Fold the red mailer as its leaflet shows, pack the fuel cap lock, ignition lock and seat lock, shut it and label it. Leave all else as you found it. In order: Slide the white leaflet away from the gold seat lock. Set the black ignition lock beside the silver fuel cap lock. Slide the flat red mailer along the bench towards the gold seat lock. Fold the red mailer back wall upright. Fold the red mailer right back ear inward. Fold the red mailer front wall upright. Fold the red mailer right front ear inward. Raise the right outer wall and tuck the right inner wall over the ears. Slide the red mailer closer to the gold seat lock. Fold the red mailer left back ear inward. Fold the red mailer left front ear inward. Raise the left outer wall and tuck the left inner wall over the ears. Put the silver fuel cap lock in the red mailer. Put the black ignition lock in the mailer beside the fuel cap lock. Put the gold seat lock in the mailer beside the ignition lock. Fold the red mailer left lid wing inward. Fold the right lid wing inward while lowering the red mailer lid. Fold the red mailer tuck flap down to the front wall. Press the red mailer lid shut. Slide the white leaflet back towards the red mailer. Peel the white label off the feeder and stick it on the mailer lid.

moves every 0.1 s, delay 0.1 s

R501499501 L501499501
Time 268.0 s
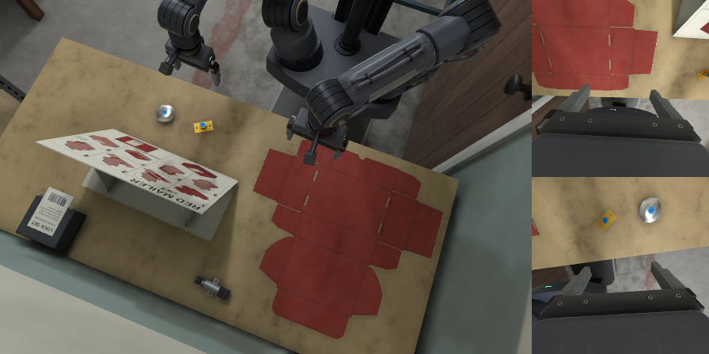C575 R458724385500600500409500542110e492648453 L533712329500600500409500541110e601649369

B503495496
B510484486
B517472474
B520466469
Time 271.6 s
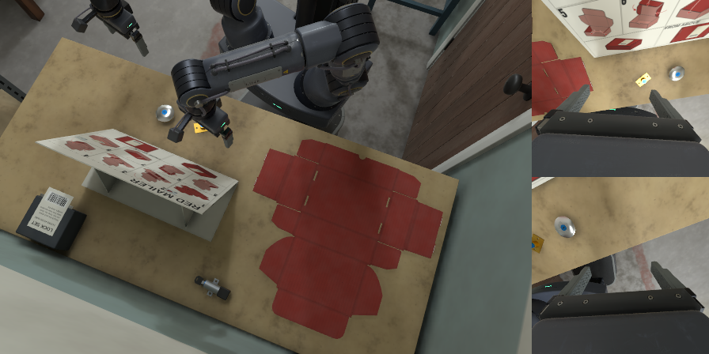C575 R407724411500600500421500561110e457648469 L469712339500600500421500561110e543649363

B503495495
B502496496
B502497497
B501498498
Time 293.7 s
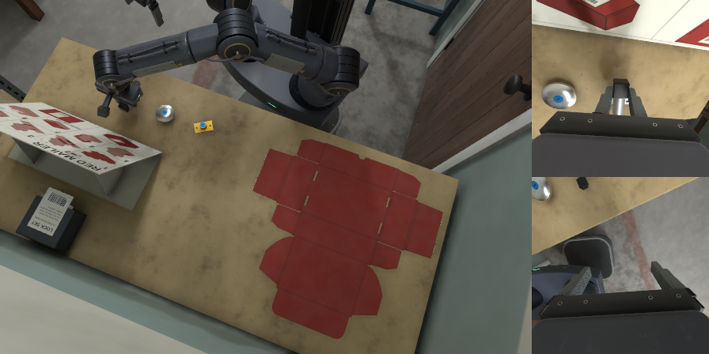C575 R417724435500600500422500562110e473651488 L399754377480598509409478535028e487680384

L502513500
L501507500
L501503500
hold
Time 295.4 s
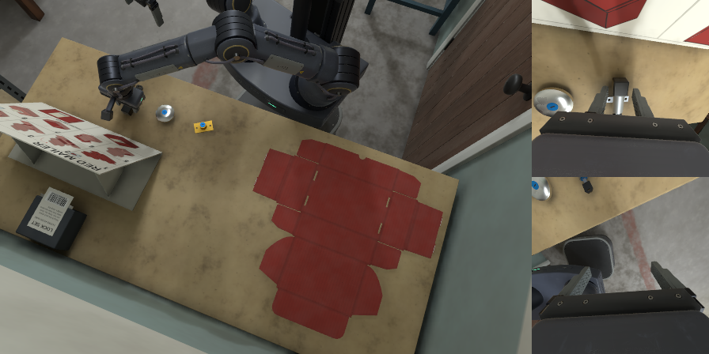C575 R417724435500600500422500562110e473651488 L399756377480597509409478536043e487680383

L501454500
L506450498
L515452495500501500500
L528463490499502499500
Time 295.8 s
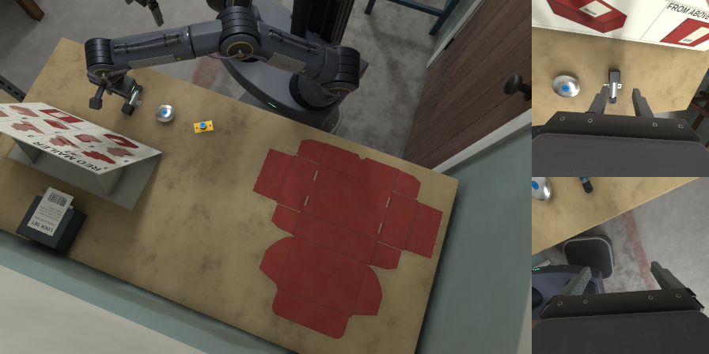C575 R417724435500600500422500562110e473651488 L400737376480597509409478536043e489677383

L542480485499503498500
L553493481499503497500
L555499480498504497500e541467497
L556499480498504497500
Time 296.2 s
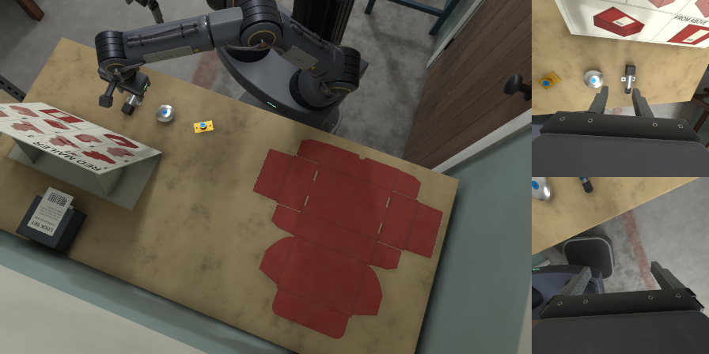C575 R417724435501600500422500562110e473651488 L415728370482598509410480539043e502663381

L556499480498504498500
L555499480498504498500
L555499480499503497500
L555499480499503497500
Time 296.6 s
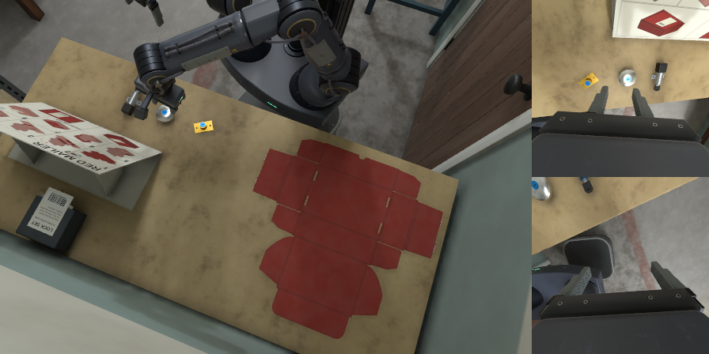C575 R417724435501600500422500562110e473651488 L439727362485599507412484545043e521651378

L555499480498504497500
L555498480498504497500
L554498479498503497500
L556499479498503497500
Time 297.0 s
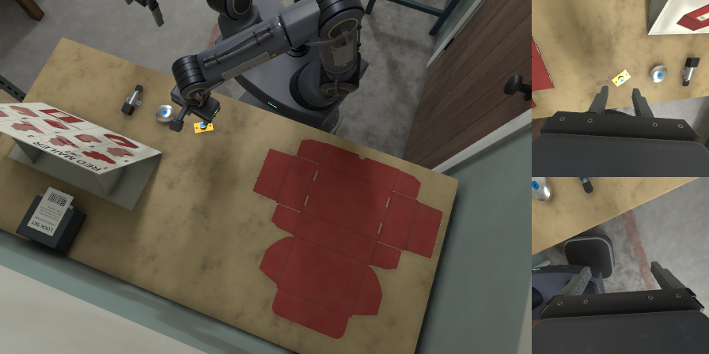C575 R417724435501600500422500562110e473651488 L462727353489599506414488550043e539646375

L556499480499504497500
L555499480499504497500
L554499480498503497500
L556499479498503497500
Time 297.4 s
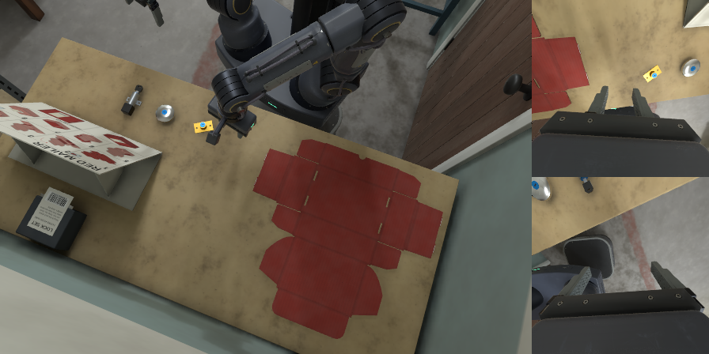C575 R417724435501600500422500562110e473651488 L485727344493600504417492555043e557645372

L556499479498504497500
L555499480498504497500
L554499480498503497500
L547499482498503497500
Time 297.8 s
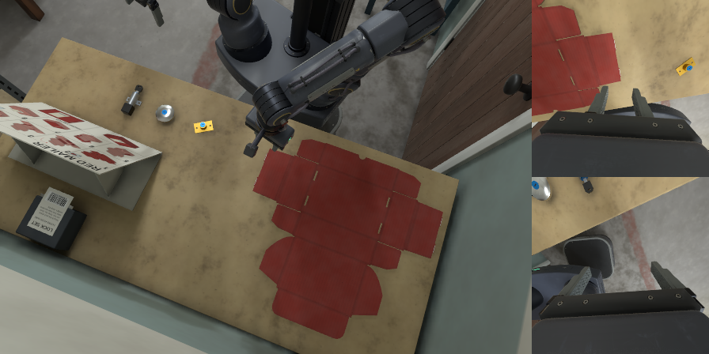C575 R417724435500600500422500562110e473651488 L508727336497600502419496559043e576647372

L535499487
L522499492499502498500
L509499497
hold
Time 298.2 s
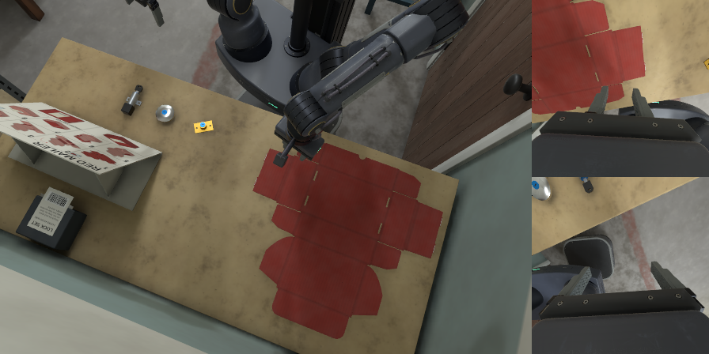C575 R418724435500600500422500562110e473651488 L524727330500600500422500562043e587650374

hold
hold
hold
L499500500
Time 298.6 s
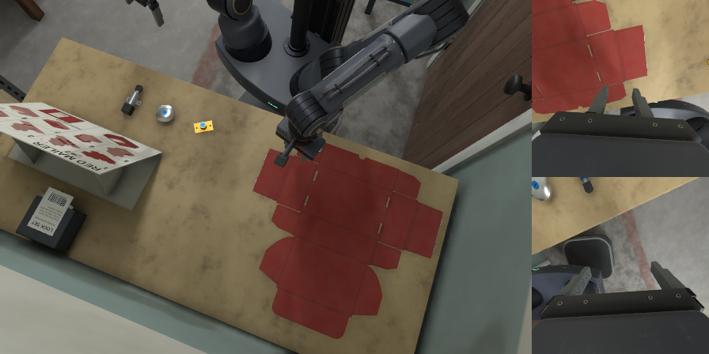C575 R418724435500600500422500562110e473651488 L524726330500600500422500562043e587650374

hold
hold
hold
B498502502
B492508508
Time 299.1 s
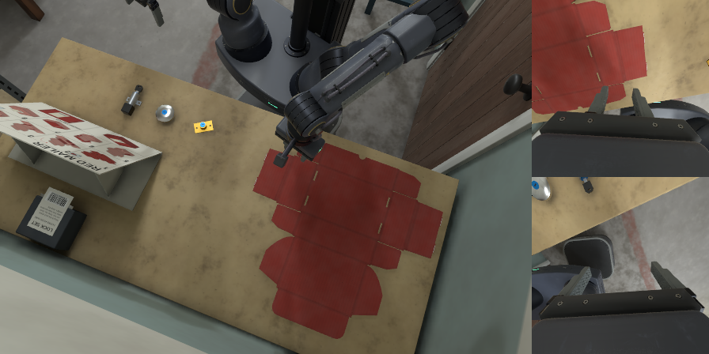C575 R418724435500600500422500562110e473651488 L524727330500600500422500562043e586650373

B483518518
R503498501500500501500 B474528528
R504498500 B466536536
B460541541
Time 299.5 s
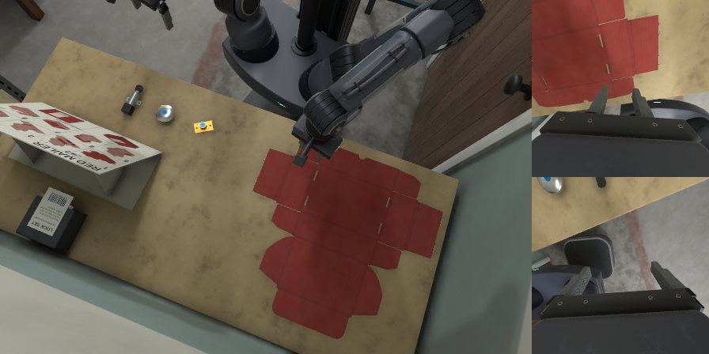C575 R429724429500600500418500557110e484651486 L542727331500600500418500557043e606650380

B456545546
B456545546
B457544546
B461540541
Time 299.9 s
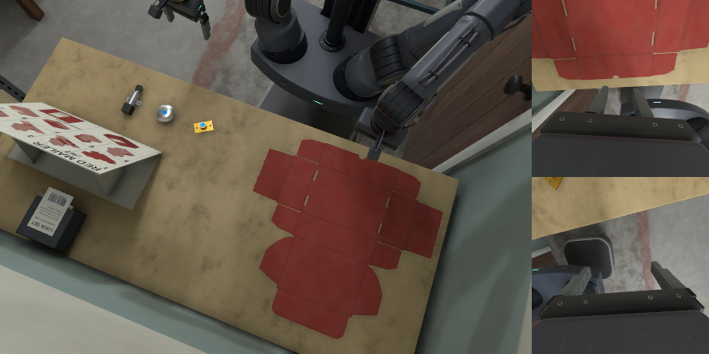C575 R454724421500600500412500547110e498651483 L577727336500600500412500548043e631650390

B467534535
B475526527
B484517517
B494507507
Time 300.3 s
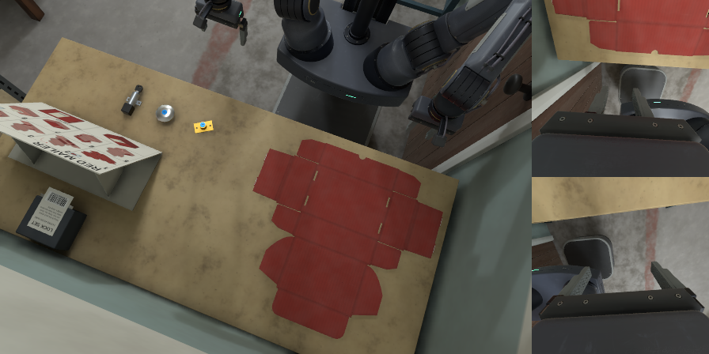C575 R477724416499600500407500538110e514651482 L608727345500600500407500538043e655650404

hold
hold
hold
hold
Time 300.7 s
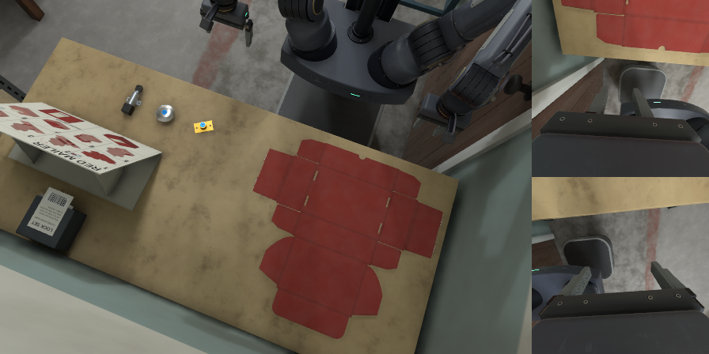C575 R478724415500600500407500537110e516651482 L611727346500600500407500537043e658650406

R501500501
R500505501e500505500 L500505500e500505500
R500513500e500513500 L500513501e500514500
R500520500e500520500 L500520501e500520500
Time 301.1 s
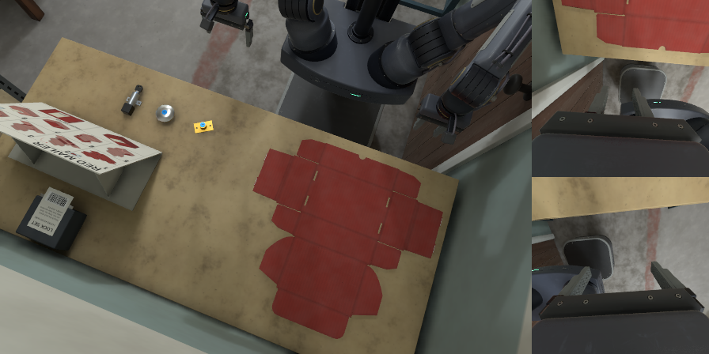C575 R478726415500600500407500537110e516653482 L611728346500600500407500537043e658652406

R500521500e500522500 L500521500e500522500
R500518501e500521501 L500518500e500521500
R501512501e500515501 L500512501e501515500
hold
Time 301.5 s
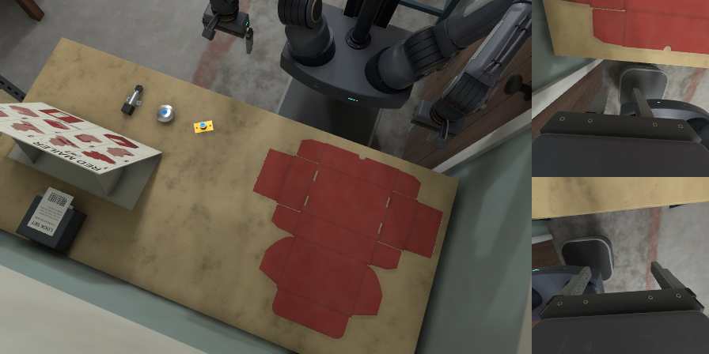C575 R478734415500600500407500537110e516661482 L611737346500600500407500537043e658661406

R500500500
L501500500
hold
hold
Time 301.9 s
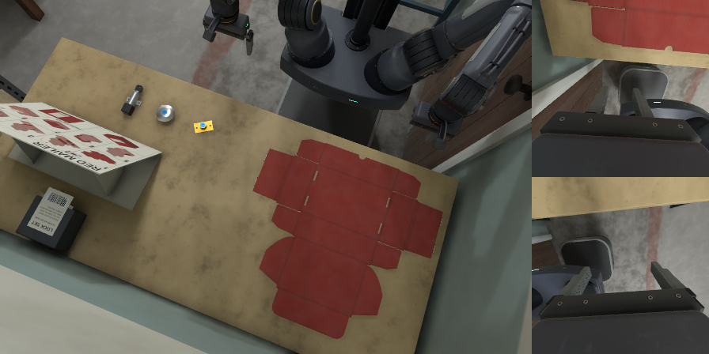C575 R478735415500600500407500537110e516661482 L611737346500600500407500537043e658661406

R503500491499504500460 L499500491499500500460
R506501480498508499460 L498501479497500501460
R510502464497514498460 L496501462496500502460
R513502451495519498500 L494501449494500503500
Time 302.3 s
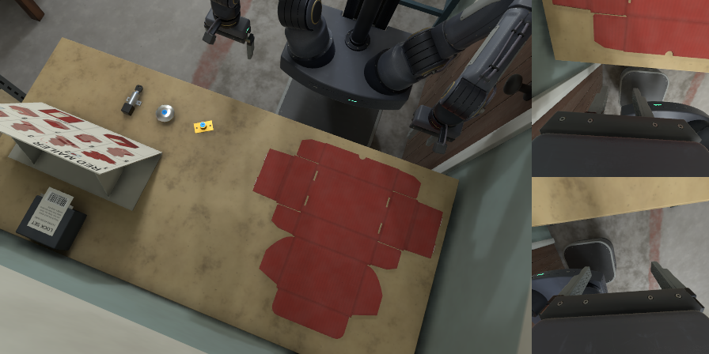C575 R480735411500600499409501542110e514661480 L611737341500600498407500537043e655660404

R514502444495521498500 L493502442493500503469
R515502444494522498460 L494502442493500503500
R516502444494522498460 L494501441493500502500
R516502444494522498460 L494501442492500503500
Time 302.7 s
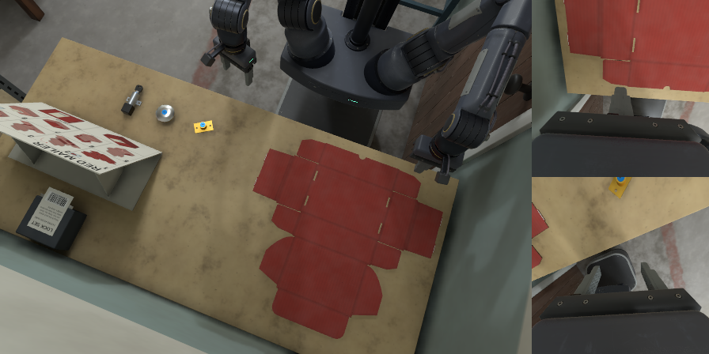C575 R485736388502600492426506567070e506659466 L608738318496599490407500537000e638657394

R515502443494522497460 L493501441492500503500
R515501444494523497460 L494501441492499503500
R515501444494523498462 L493501441492499503500
R516502444494522498500 L493501441492500503500
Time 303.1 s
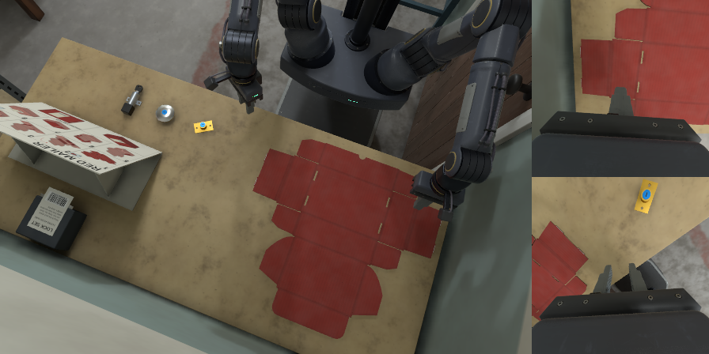C575 R492737361501599483455515588016e499660444 L605739290492597478407500536000e623662375

R516502444494522498500 L493505443493500503500
R515502444494523498500 L494510449494500503500
R514501444494523498500 L496523466495500502500
R515501444494522498500 L498534483
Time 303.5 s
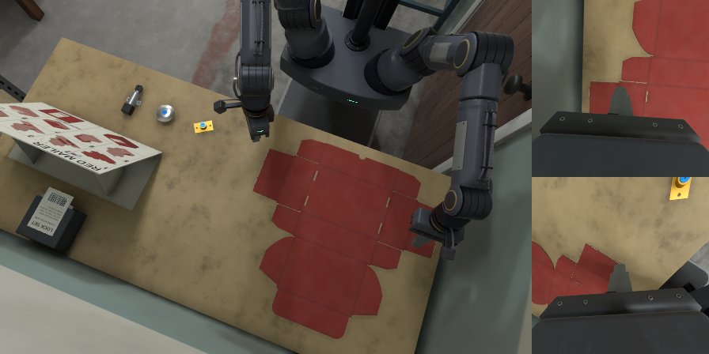C575 R498738340498597477482522596000e499662430 L602742269489595471407500536000e619670363

R515502445494522498500 L499532496
R515503446494522498500 L499521500
R514506447494522498500 L500510501
R513511451495520498500
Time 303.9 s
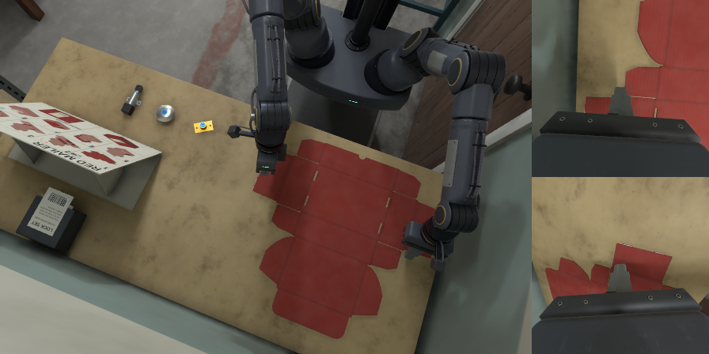C575 R505740313491595471519531593000e507670405 L602755264488594468407500536000e618675357

R508524468496513499500
R503535485497506500500
R500531497499502500500
R499521501
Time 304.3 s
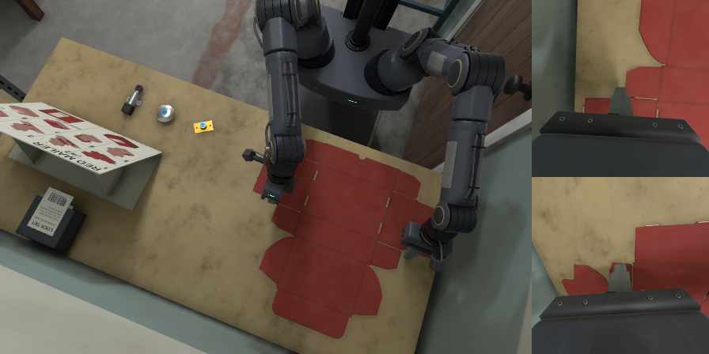C575 R509749301488594468533534588000e511675396 L602755264488594468407500536000e618675357

R499510501
hold
hold
hold
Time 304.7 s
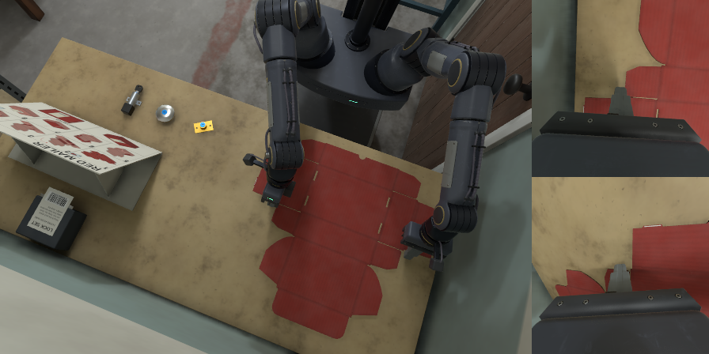C575 R508755301488594469534534588000e511677394 L602755264488594468407500536000e618675357

hold
hold
L500499502
R499499502
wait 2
R500499501
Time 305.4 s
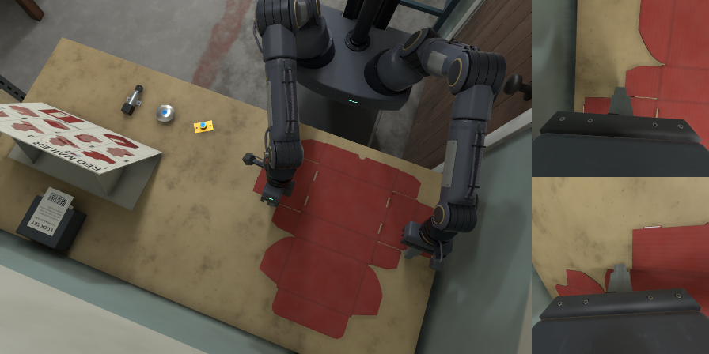C575 R508755301488594469534534588000e511677395 L602755265488594468407500536000e618675357

hold
R501503501 L500503501
R501508500 L500507501
R501512500 L501512500
R500514500 L501513500
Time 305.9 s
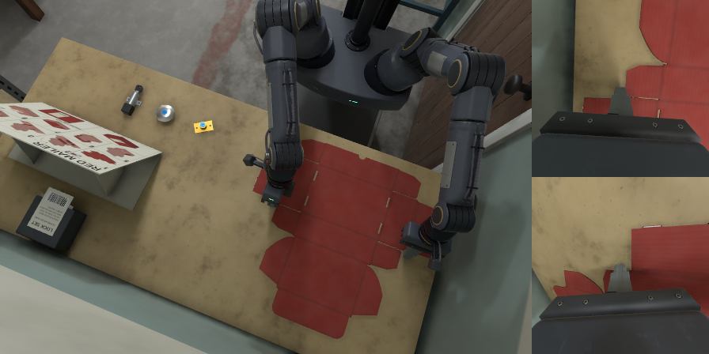C575 R508757301488594469534534588000e511677394 L602757265488594468407500536000e618675357

R500512500 L501512500
R500509500 L500509500
R501508500 L500508500
hold
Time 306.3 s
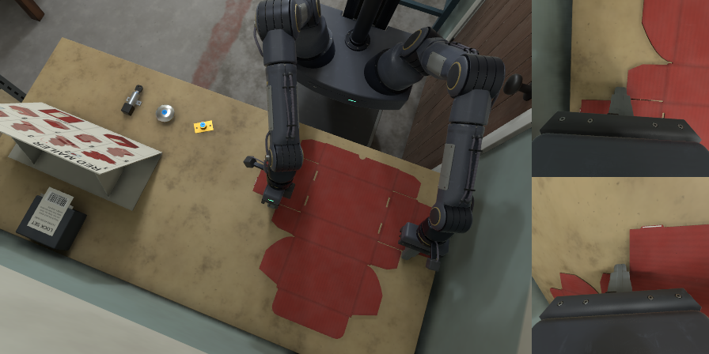C575 R508760301488594468534535587000e511678393 L602761264488594468407500536000e618676356

hold
R502504501 L500504502
R504501503 L499501505
R503500508 L497501511
R501500515 L494500518e496491510
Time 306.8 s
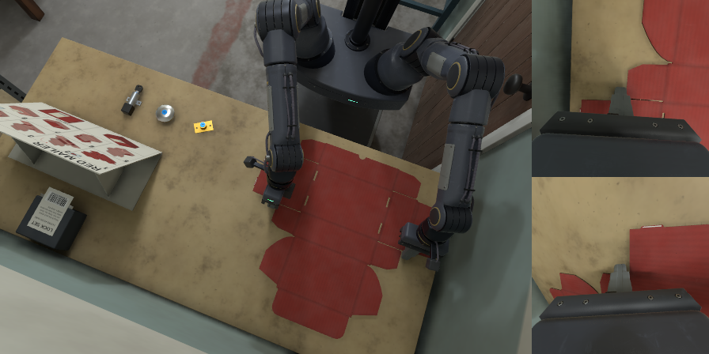C575 R508760301487594468534534588000e511678393 L602761264488594468407500536000e618676356

R497500521 L492501523e495490512
R493500524 L490501526
R491500526e489490518 L488501528
R490500528 L487501530
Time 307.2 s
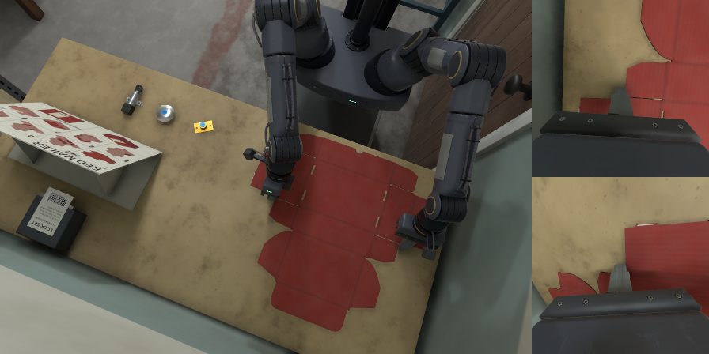C575 R508760307487594468534534588000e510674398 L600761271488594467407501536000e617672361

R490500528 L487501530
R490500527 L487501530
R491500526 L488501528
R491500524 L488501526
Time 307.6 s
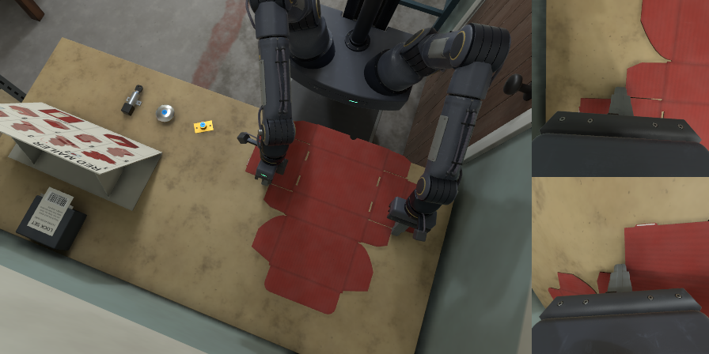C575 R503760320487594468534534588000e506668409 L595760284488594467407501536000e617665371

R493500519 L490501522
R494500515 L492501519
R497500509 L494501512
hold
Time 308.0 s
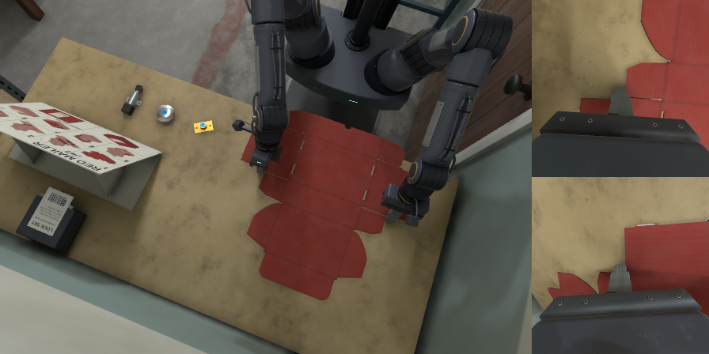C575 R500760327488594468534534588000e505666414 L593760291488594467407501536000e617663374

hold
hold
R498498498 L500499501501500501500
R496494495499499499500 L502496501501499501540
R492486490496500493500 L502483507504499499540
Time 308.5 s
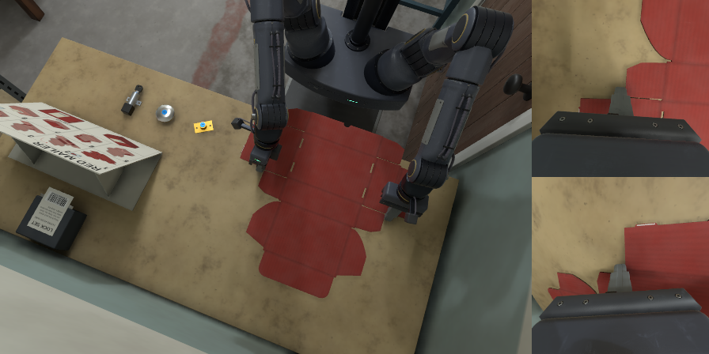C575 R499760327488594468534534588000e504666414 L592760291488594468407500536000e617663375

R489479485493501485500 L498471518507500498540
R487482480491502477500 L491472534508500497540
R487489477489502472500 L487481547509500497540
R488495475488503471500 L485490553508500497540
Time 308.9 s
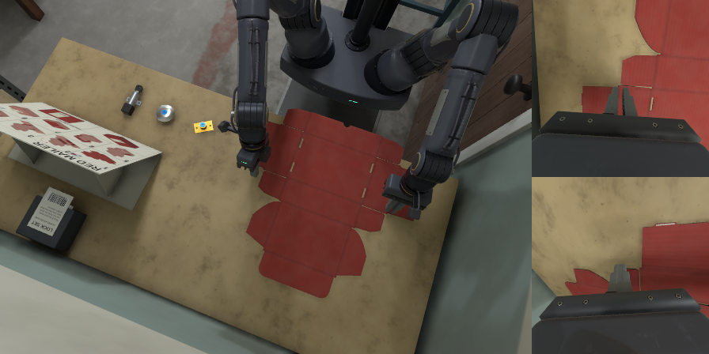C575 R496754321506592461542533584000e496669416 L591752299490597476406500535014e619660380

R489497473488503470500 L485494555508500497540
R491501472490503470500 L486499554507500497540
R491504471491503469500e458549486 L486502554506500497540e506494521
R493507470493503469500e463556482 L486504555506500498538
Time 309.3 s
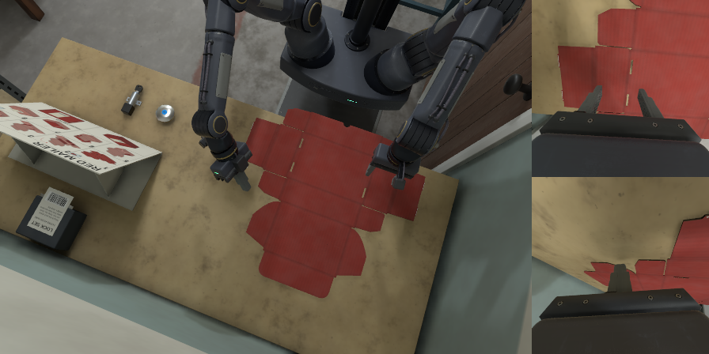C575 R490753308544571445560522577000e474687412 L584749324495599487406500535079e624656393

R493510471495503470500 L486504556506500498500
R497509477496502477500 L487504555506500498500
R499506485497501485500 L487505553505500498500
R500502493499501492500 L487508549505500499500
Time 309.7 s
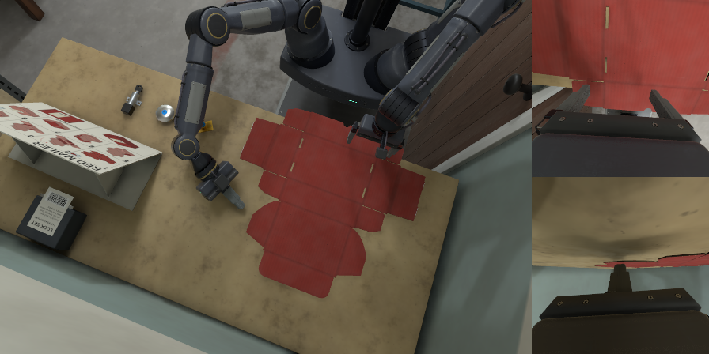C575 R488757297565546439567503574000e466707405 L578751347499600495406500535110e628655400

L488512542505500499500
L491519527
L495524511
L498523502
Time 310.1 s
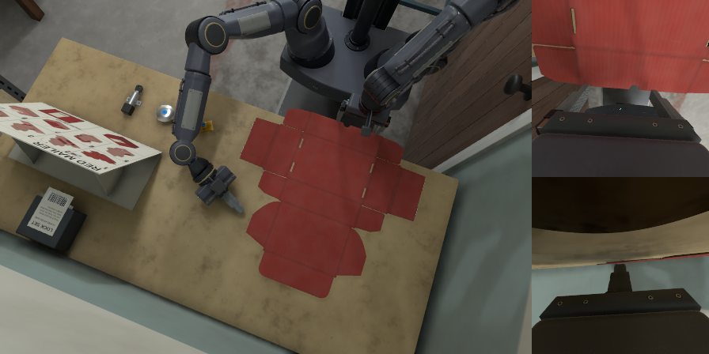C575 R487757296567542439568499573000e466708404 L573757362500600500406500535110e624654401

L500517500
L500511500
R502499500 L500508500
R506498497499499499500 L501504500
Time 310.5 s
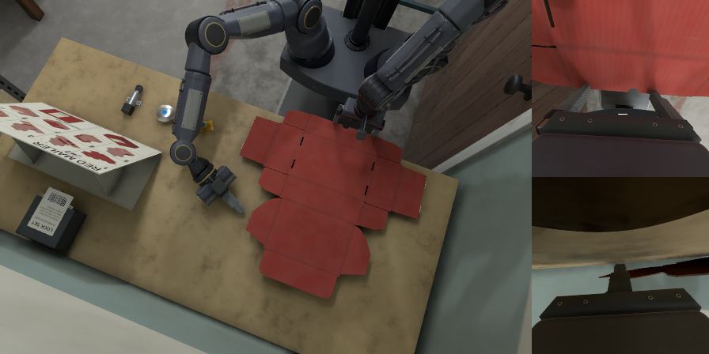C575 R488757296567542439568500573000e466708404 L573764362500600500406500535109e620655399

R512497494498499498500
R521495489497498497500
R528493486496497496500
R531489485494495493500
